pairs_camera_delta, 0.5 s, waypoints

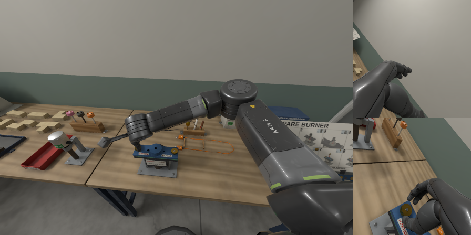R -179 127 538, -1 77 64, -50 -56 66, 34, tips 16 22 124, 23 71 125, 6 71 125, -10 41 61, -22 39 56. L -263 -136 129, 50 -48 72, 84 47 -27, 96, tips 15 12 123, 21 -106 124, 4 -106 125, -13 -107 122, -28 -104 102. Base. Head -15 38. Camera 1425, 1 -78 -63

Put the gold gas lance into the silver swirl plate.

R: position x=+51 y=-51 z=+17 rotation rx=+15.0 ry=-5.8 rz=+6.1 grip=+4 thumb thumb_x=-1 thumb_y=-2 thumb_z=+0 index index_x=+0 index_y=+2 index_z=+0 middle middle_x=+0 middle_y=+2 middle_z=+0 ring ring_x=+0 ring_y=+0 ring_z=+4 little little_x=+0 little_y=+0 little_z=+3 | L: position x=+1 y=+0 z=+0 rotation rx=+0.0 ry=+0.0 rz=+0.0 | base forward=+0 left=+0 turn_left=+0.0
